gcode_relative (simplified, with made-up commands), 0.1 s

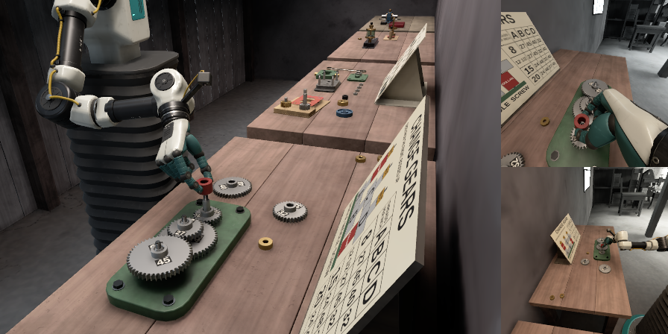R 446 -546 975, 55 -9 -83, -17 -99 0, 15, tips 15 26 124, 15 67 125, 7 45 63, -10 42 56, -22 42 51. Base. Camera 709 -1219 1354, -21 87 -44, 97 22 -3

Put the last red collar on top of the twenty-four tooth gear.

G91 G1 X-0.3 Y1.0 Z-4.5 A0.0 B0.0 C0.0 S0.2
